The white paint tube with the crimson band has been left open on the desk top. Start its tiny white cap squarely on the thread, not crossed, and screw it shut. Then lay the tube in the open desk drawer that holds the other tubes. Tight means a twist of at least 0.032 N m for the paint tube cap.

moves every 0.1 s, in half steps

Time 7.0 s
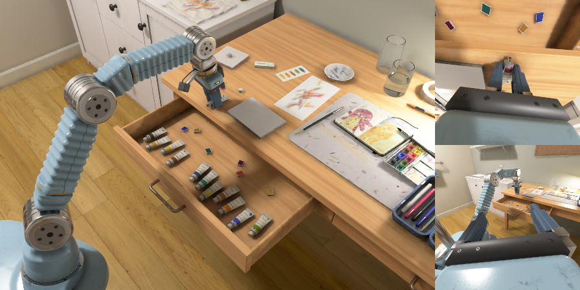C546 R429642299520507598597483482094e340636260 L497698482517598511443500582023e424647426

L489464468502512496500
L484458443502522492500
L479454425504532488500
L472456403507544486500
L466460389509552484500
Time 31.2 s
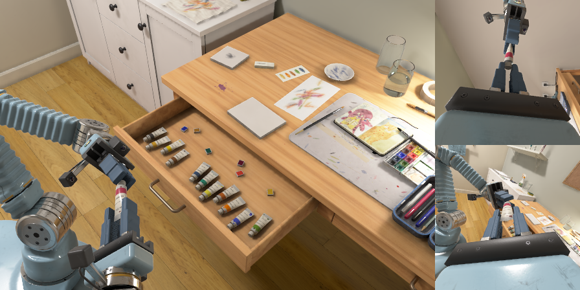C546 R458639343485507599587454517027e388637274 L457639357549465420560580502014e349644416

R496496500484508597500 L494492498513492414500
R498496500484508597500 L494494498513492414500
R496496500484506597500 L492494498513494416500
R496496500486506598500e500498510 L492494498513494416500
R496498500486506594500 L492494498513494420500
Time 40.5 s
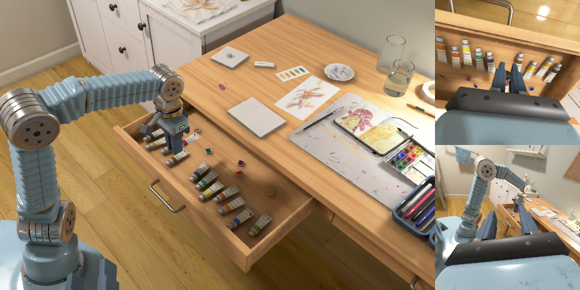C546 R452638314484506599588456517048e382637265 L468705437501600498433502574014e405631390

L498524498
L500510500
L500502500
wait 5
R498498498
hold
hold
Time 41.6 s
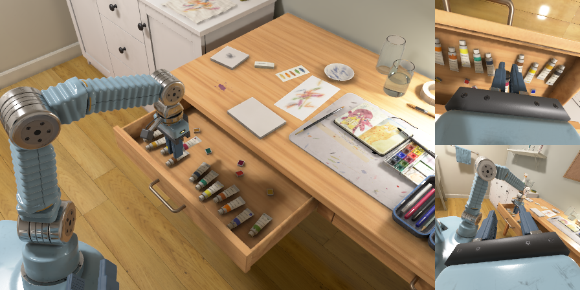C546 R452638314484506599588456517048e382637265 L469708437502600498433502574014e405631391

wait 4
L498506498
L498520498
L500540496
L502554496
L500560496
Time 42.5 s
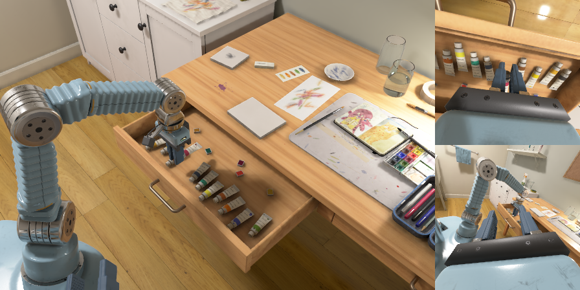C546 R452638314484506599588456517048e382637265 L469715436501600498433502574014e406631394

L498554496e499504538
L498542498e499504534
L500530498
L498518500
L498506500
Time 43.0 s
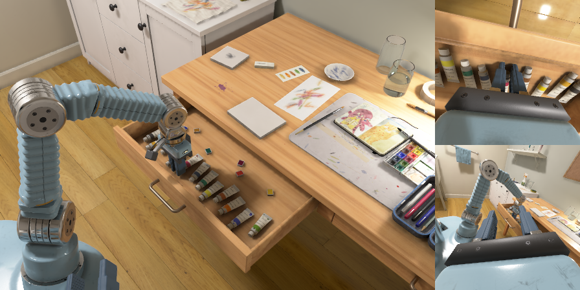C546 R452638314484506599588456517048e382637265 L469726436501600498433502574014e406632401

R496496498 L498500500
hold
hold
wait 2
L498496500500500500512
hold
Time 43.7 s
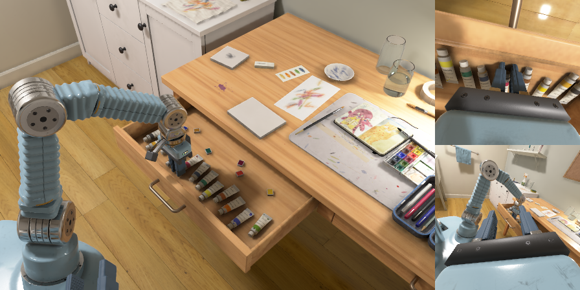C546 R452638314484506598588456517048e382637265 L469727436502600498433502574020e406632401

hold
hold
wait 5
L498490500
L498480500
L498462498
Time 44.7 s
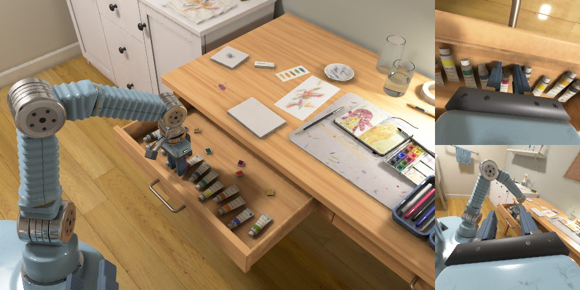C546 R452638314484506598588456517048e382637265 L469725436501600498433502574026e406632400

L498444498500500500534
L500420500
L498402500
L492392496e492496460
L486390491e490496458
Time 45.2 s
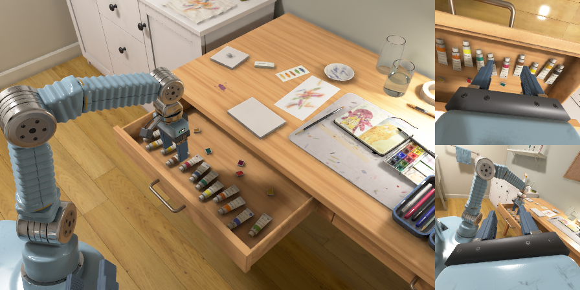C546 R452638314484506598588456517048e382637265 L468703436502600498433502574060e403630392

L473394483e486496453
L459402476e478496451
R498498500 L451412470e474498447
L451428470e474500453
L459448476e481500465
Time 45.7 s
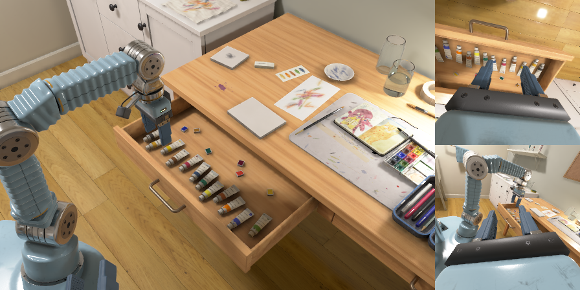C546 R452638314484506598588456517048e382637265 L459682429502600499433502574060e398630379

L473466485
L486482493
hold
hold
hold
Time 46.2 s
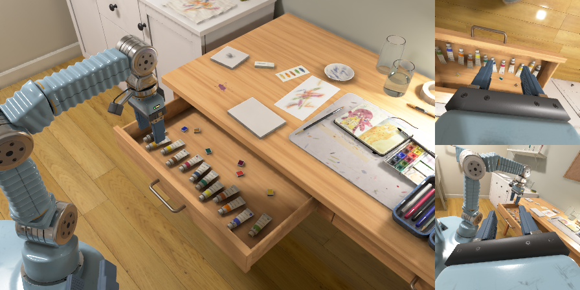C546 R452638314484506598588456517048e382637265 L456679428502600498433502574060e396630377

L498498500
hold
hold
hold
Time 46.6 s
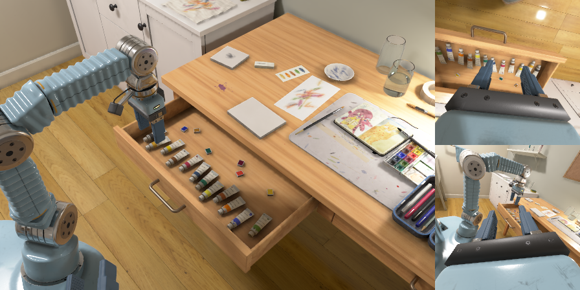C546 R452638314484506599588456517048e382637265 L456679428501600498433502574060e396630377

hold
hold
hold
hold
hold
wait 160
done
